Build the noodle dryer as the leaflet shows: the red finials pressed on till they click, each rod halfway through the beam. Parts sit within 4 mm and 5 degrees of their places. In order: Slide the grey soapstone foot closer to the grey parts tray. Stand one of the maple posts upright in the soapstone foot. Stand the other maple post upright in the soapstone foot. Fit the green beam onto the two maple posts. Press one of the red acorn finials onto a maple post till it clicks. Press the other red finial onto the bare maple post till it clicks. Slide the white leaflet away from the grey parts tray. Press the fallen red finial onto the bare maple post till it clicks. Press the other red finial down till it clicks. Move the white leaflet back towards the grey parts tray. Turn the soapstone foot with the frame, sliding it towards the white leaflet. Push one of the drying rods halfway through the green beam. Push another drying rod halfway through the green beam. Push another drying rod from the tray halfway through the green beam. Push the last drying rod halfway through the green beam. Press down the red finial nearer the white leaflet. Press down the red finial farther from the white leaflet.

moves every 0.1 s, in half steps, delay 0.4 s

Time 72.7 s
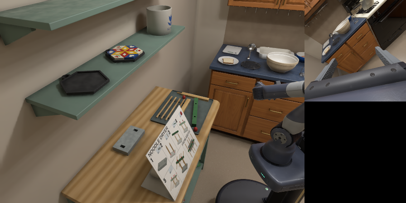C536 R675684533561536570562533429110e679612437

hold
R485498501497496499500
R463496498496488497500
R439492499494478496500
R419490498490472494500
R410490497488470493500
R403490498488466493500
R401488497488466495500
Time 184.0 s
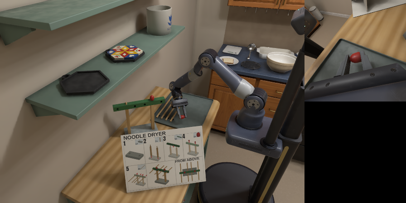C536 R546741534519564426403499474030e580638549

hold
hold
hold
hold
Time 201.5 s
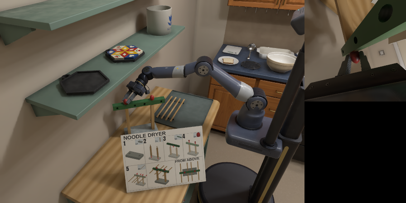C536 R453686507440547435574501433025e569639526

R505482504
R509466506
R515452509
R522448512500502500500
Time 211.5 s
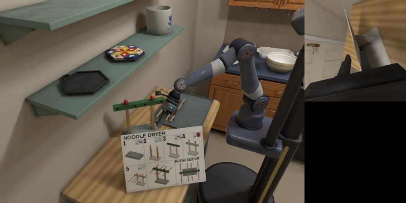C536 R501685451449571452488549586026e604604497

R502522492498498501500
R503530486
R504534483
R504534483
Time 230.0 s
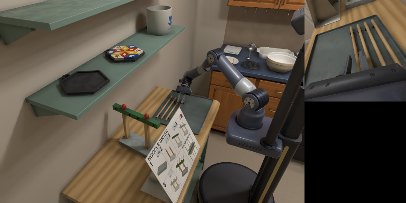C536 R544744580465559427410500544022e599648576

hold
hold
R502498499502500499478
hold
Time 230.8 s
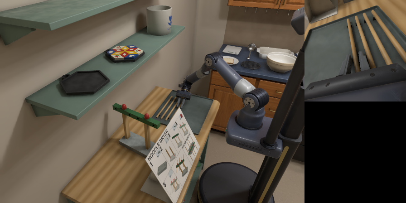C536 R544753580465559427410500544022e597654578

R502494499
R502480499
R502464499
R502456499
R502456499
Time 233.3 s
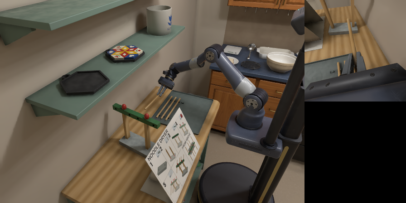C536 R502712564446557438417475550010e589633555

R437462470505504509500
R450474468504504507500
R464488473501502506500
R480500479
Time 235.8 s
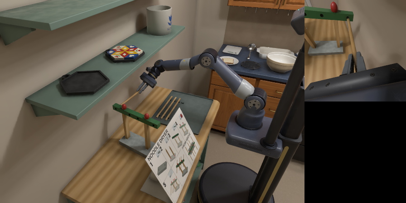C536 R469695548435553446424459551010e578635543

R494500487
R496500490502500499500
hold
hold
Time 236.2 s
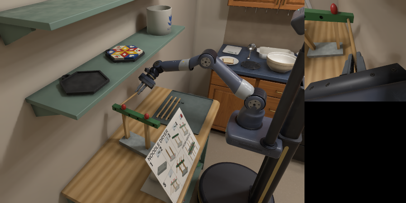C536 R467695545435553446424459551010e577635541

hold
R485500476
R468500447
R453500428
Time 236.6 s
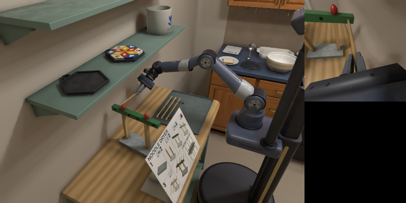C536 R466695543435553446425459551010e577635540

R451498424
R450498423
R450500423
R459500436
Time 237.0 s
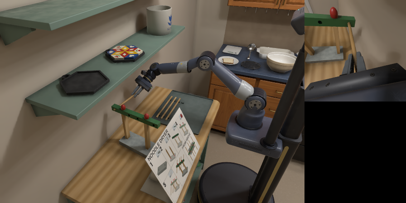C536 R461695535435553446424459551010e575637538

R469500449
R481500469
R491500485
R499502494
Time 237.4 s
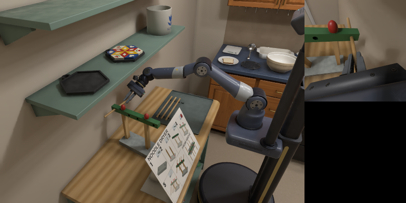C536 R450695519435553446424459551010e568642530

hold
hold
R506502506
R509502511
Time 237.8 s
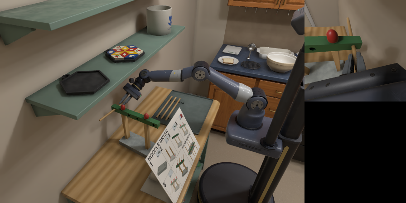C536 R446694513435553446424459551010e565646526

R513502513
R512500512
R508500509
hold
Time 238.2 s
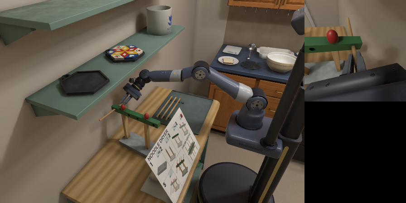C536 R446694513434553446425459551010e565646526

hold
hold
R502498499503502498500
R499498494
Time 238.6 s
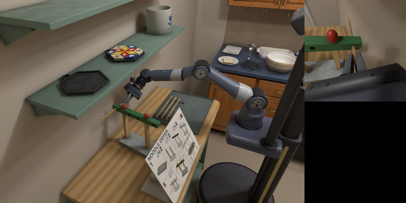C536 R447695515435553446424459551010e566645527

R496498490
R495498489502500499500
hold
hold
hold
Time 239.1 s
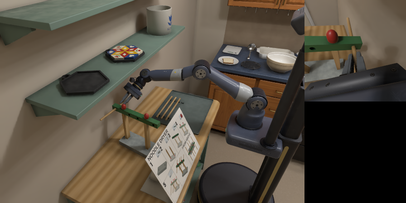C536 R446694514435554447425459551010e566645526

R501500497
R499500494
R495500491
R496500493
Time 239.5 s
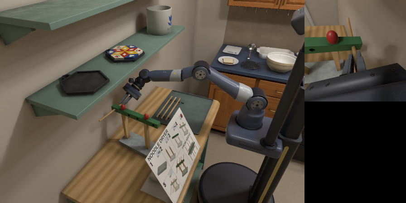C536 R446694512435555447424459551010e565646525

R500500496
hold
R502500499
hold
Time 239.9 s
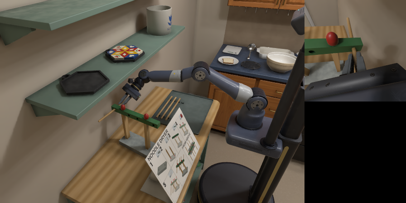C536 R445694511435555447424459551010e565647525

R502500499
R501500497
R500500496
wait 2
R502500499
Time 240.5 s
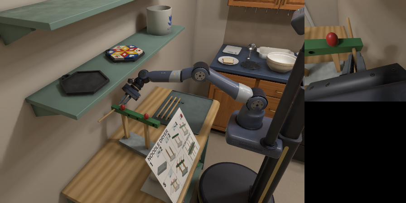C536 R444694511435555447424459551010e564647525

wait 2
R501500497
R502500499
R509500506
R514500515500500500512
R511500514
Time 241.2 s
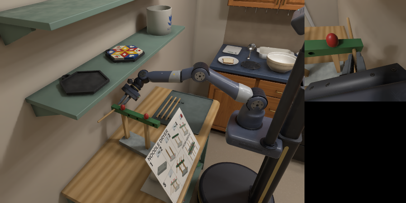C536 R444694510435555447424459551010e564648524

R506498506
hold
R504494500
R511482503
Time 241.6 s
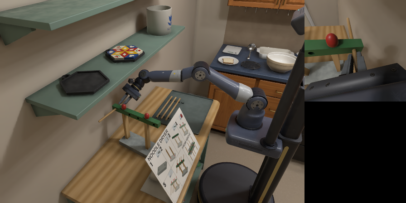C536 R445695512435555447424459551017e565646525

R523468507499500498500
R538460516
R552458527498498497500
R566466542496498493500
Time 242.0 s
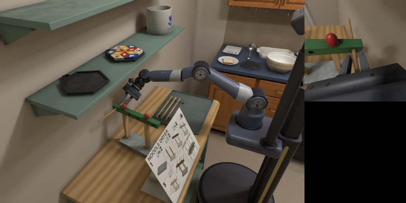C536 R446694512435555447424459551022e565646525

R577478556495498491500
R585486565495496491500
R586496567494494490500
R585506570494494490500
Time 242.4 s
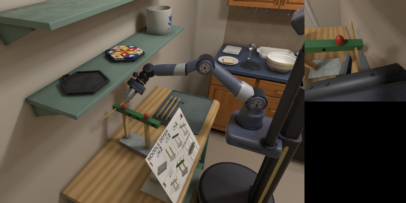C536 R456686518437556446423462551022e573634528

R585514570494496490500
R584522568494496490500
R584528568494496490500
R582534565494496490500
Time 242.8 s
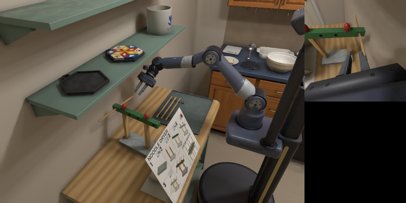C536 R472684531442557442419469551022e580627533

R581538563494496490500
R578544562495496491500
R577550561495496491500
R576556559495496491500
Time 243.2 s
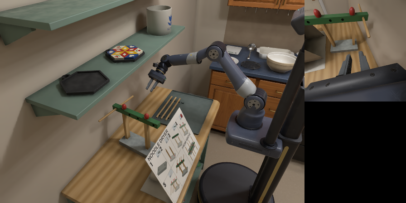C536 R490690546447558438416477550022e587623541

R570556556495496491500
R568560554495496491500
R568564554495496491500
R567568552498496492500
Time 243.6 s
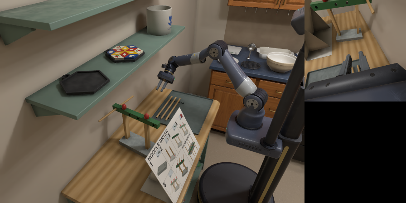C536 R507700560453559434414485549022e592625550

R565570552498496492500
R563570548496496493500
R558568544496498493500
R546558537497498495500
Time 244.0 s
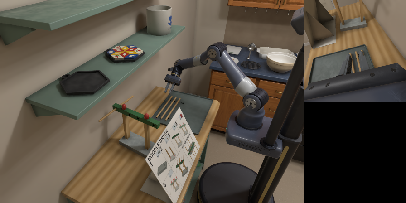C536 R523716573459559431412493546022e595634563

R536542527500498496500
R520522514
R508506502499500498500
hold
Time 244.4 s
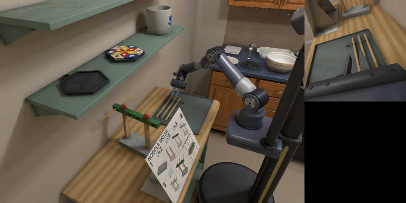C536 R534730582463559428411498545022e597642571

hold
hold
hold
R499498498
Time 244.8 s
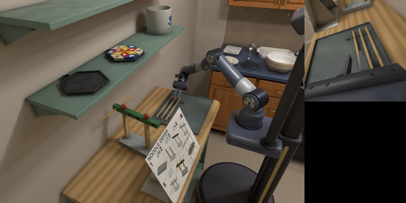C536 R538734585464559427410500544022e598647574

hold
R501498497
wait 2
R501516497
R499534498
R498548497
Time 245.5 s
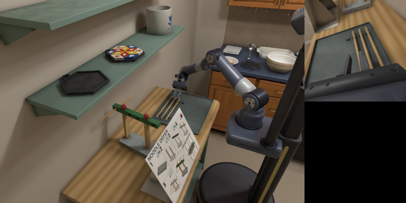C536 R537734585464559427410500544022e597647574

R498552497501500502500
R498552497
R500546496
R500534496
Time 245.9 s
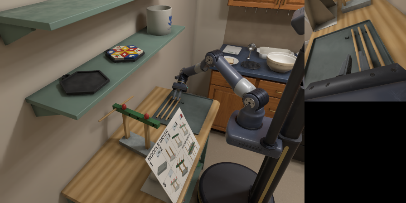C536 R537739585465559427410500544022e597649575

R501522497
R502510499
R502504499
hold
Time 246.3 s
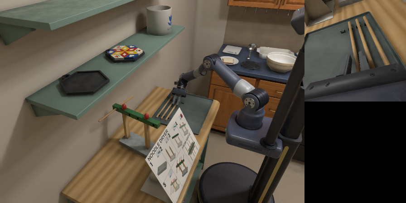C536 R536750584464559427410500544022e594657577

R501498497500500500478
hold
hold
hold
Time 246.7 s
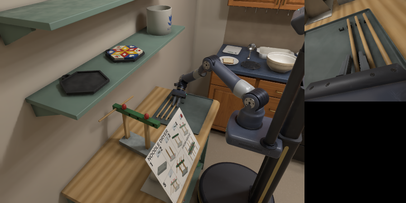C536 R536752584464559428410500544022e594659578

hold
hold
R502488499
R502470499
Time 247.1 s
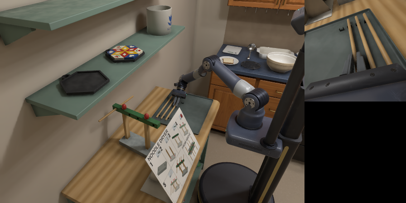C536 R536752584464559427410500544010e594659578

R502458499
R502454499
R502466499
R502482499
hold
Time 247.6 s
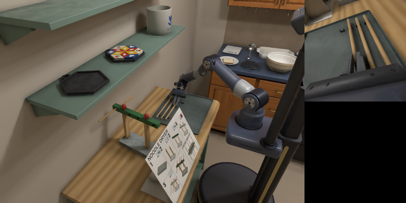C536 R536748584464559428410500544010e595655577

hold
R491484485
R477466470500502500500
R464450456500504500500
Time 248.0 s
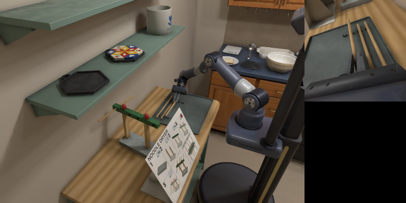C536 R536743584464559428410500544010e595652576

R457442449500504500500
R453434442500504500500
R450432442500506500500
R450432442500506500500
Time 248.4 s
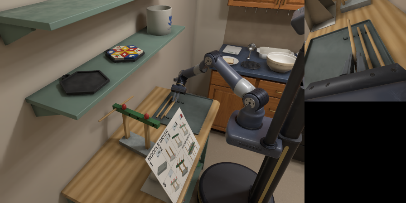C536 R533740581464559428411500545010e594649573

R451434443500506500500
R450432442499506503500
R450432442499504503500
R450432442500504500500
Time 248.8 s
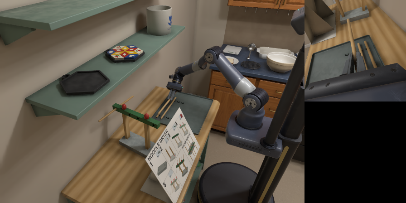C536 R523726569461559429412500548010e592638563

R450432442500506500500
R452434440500506500500
R454440444500506500500
R458454446
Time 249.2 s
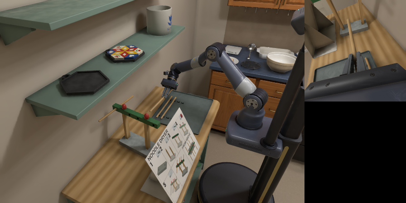C536 R510710555458559431414500552010e590627550

R465472454498502501500
R473488463498502501500
R484500477
R493502488
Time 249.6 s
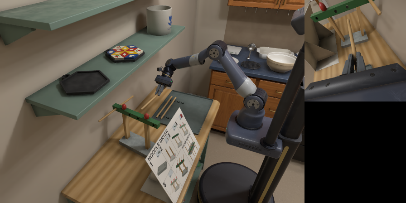C536 R500698543456559433417500555010e589623543

R500500496
hold
hold
hold
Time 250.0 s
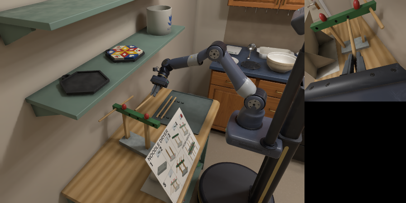C536 R494694535455559433417500556010e587622539

hold
hold
R506498501
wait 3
R495496496
R489496490
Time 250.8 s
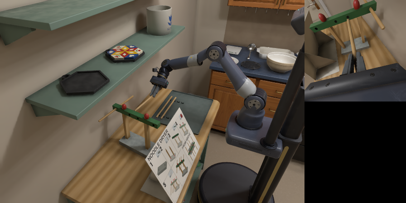C536 R493695535455559433417500556010e587622539

R489498486
R493498485
R494496487
R493496485
R486498478
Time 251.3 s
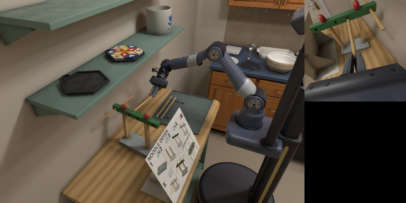C536 R492695533455559433417500556010e586623538

R478498464
R467498445
R456498433
R452500426
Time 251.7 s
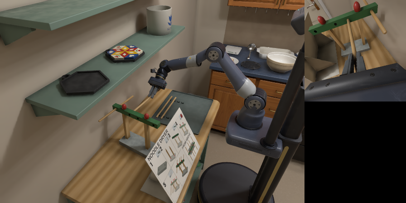C536 R490694530454559433417500556010e585623536

R452500426
R452498426
R456498433
R467500445
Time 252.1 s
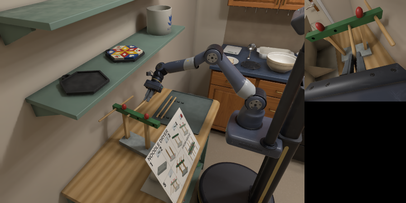C536 R482694519455559433417500556010e581625532

R477500463
R486500478
R495500489
hold
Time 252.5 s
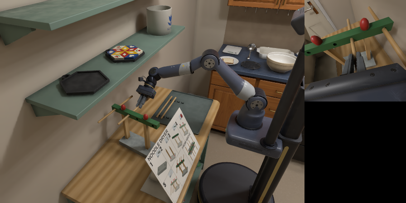C536 R471694503455559433417500556010e575630524

hold
R503500501
hold
hold
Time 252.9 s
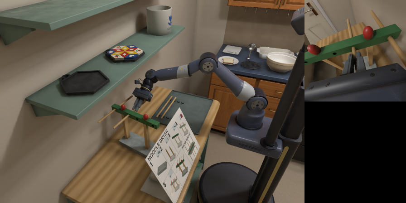C536 R467694497454558433417500556010e573632522

R501500497
R499500494
hold
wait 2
R501500502
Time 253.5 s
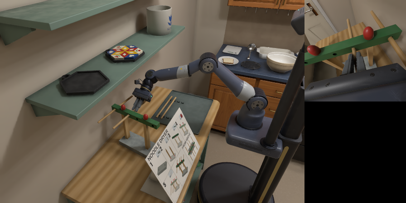C536 R467694497454558433417500556010e573632521

hold
R506500506
R510500513502500499512
hold
R506498506
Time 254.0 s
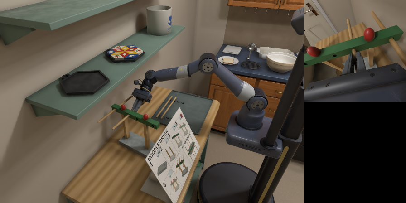C536 R467694496454558433417500556010e572632521

hold
R506494501
R506482506
R510468513
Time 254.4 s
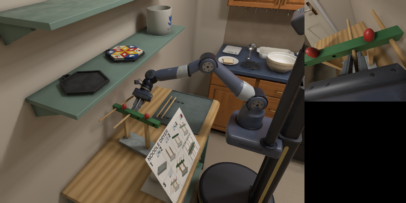C536 R467695497455559433417500556021e573632522

R521456527
R531456539500498500500
R541462559
R549476573498496501500
